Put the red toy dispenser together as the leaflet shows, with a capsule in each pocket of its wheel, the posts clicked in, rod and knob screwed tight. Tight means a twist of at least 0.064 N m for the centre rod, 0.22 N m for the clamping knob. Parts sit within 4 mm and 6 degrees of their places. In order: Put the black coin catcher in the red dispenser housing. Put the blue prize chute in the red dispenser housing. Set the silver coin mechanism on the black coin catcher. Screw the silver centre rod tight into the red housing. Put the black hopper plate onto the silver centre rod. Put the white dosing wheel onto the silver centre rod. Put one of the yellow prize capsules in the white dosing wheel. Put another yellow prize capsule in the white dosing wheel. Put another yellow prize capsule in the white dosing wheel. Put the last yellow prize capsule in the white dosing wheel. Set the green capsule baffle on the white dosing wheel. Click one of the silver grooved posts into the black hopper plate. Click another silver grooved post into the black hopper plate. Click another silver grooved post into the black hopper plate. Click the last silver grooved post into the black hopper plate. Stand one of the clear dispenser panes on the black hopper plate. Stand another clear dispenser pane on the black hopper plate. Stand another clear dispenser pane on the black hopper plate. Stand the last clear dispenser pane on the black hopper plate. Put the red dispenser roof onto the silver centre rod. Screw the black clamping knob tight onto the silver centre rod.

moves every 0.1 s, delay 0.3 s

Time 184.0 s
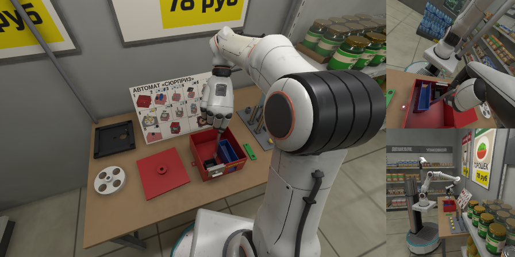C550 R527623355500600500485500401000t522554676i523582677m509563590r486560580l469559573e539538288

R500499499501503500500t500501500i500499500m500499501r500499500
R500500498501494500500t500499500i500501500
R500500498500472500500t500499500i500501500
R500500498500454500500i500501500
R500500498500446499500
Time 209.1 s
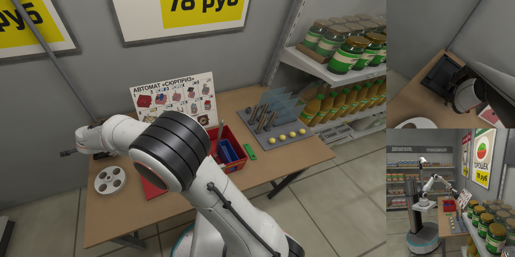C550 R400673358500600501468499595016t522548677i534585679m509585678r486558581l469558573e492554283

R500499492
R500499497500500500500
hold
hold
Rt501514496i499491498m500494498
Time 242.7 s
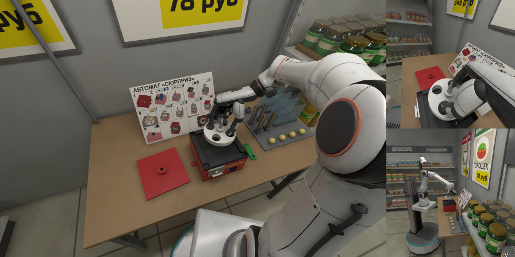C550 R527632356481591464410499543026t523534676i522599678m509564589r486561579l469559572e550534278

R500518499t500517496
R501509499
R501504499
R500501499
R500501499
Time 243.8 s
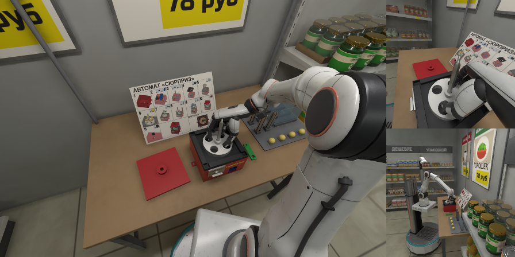C550 R527648356482592464410500544026t523534676i522599678m509564589r486561579l469559572e552536284

R500500499t500510498i501490498
R500501499t500502500i500498500
Rt500499500i500501500
Rt500498500i500501500
Rt500498500i500502500
Rt499497500i500502500
Rt499494500i500505500m500499505r501498503l500498503
R500500499t498493500i500504500m500498510r501499505l500498504
R501495499t498493501m500497511r501496507l501497508
R501487498t498494501m500500509r499498509l501500505
R501475498501502500500t500499500m500500506r499499506l501500503
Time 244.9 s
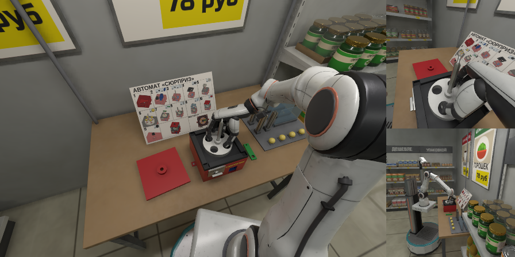C550 R527648356482591464410499544032t523530676i522604678m509563592r486559581l469558574e552536284

R501463499501504500500t500503500m500501504r499501505l500500502
R503451499502506500500r500500503l500500502
R504442499503509499500r500500503l500500502
R507438499503511499500l501500502
R510438499503512498500
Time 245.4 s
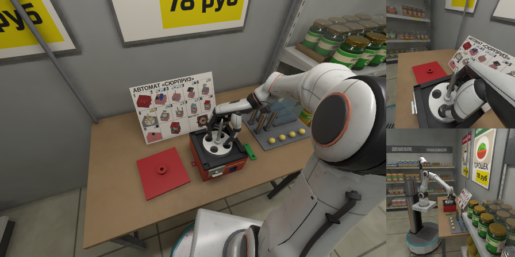C550 R528636356480592466412499548037t521526677i522606678m509562605r486557592l469556581e549533273

R516439501503513498500l501499502
R522442504502513498500
R533450507502513498500
R542464510502512498500
R550485512502512498500
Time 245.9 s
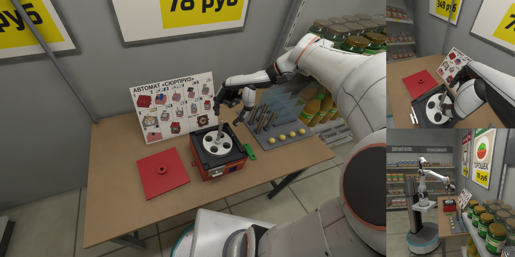C550 R533602357477595478425497566036t521527677i522606678m509562605r486557594l470556584e545530255

R554505514502512497500
R553522514502512497500
R550535513502513496500
R545544511503513496500
R542548510503513495500
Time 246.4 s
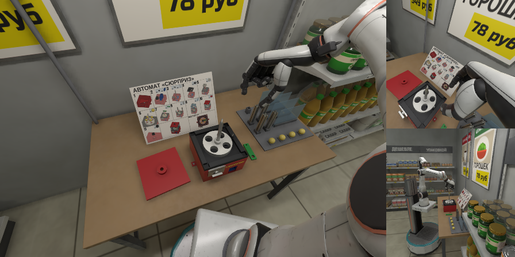C550 R561594365476597489445496583036t521527677i522606678m509562605r486557594l470556584e547530257

R539551509502512495500
R536554509502510496500
R534557509502507497500
R532558508502504497500
R530558507
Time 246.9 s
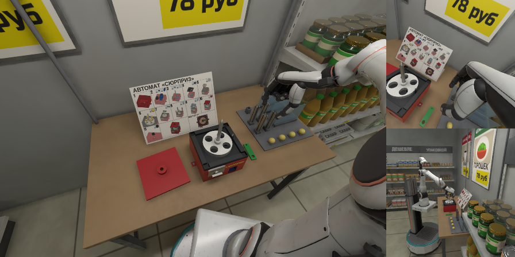C550 R582616371480598496463496593036t521527677i522606678m509562605r486557594l470556584e553531264

R528559507
R525560507
R521559505
R515550503
R509539502t500505500i500496500
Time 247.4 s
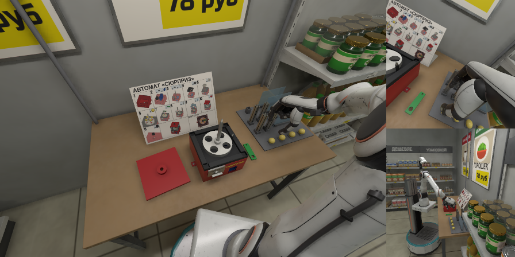C550 R598647376481598499468495594036t521527677i522606678m509562605r486557594l470556584e568538280

R504527500t500506500i500495500
R501519499t500506500i500495500
R500514498t500504500i499495500
R499511499t500503499i500497499r500500499
R499508499t500500499i500499500
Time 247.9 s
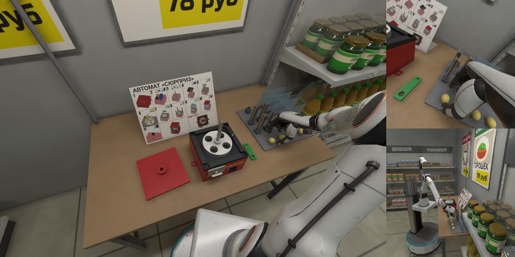C550 R604669377482598499468495594029t521532677i522602678m509562605r486557594l470556584e577544288

R499505499t500503499i500497499
Rt501509499i501490499m500500497r500501497l500500497
Rt501516497i502484497m500500495r500500496l501500496
Rt499496501i499503501m499500500r500500499l501500500
Rm499500503r500500503l500500503
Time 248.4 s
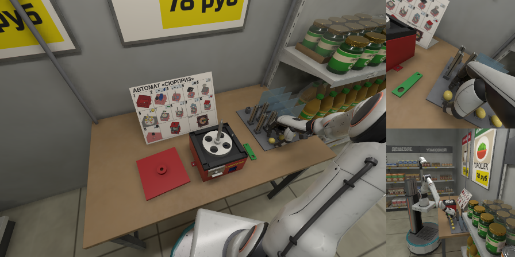C550 R604674377482598499468495594022t521536676i522597677m509562605r486557593l470556584e578546290

Rt499491501i498508501r500500503
Rt500497500i499503500m500500502
R499499500t501500500i500501500
Ri500499500
hold
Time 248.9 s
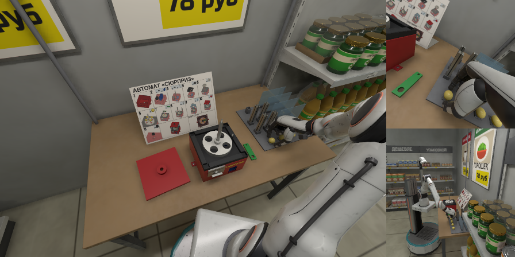C550 R604673377482598499468495594025t521534676i521598678m509562605r486557593l470556584e578546290

hold
R500498499
R500497499499501500500t500502500i500497500
R500497499t500505500i500495500
R500498500500500500500i500495500
Rt500504500i500495500
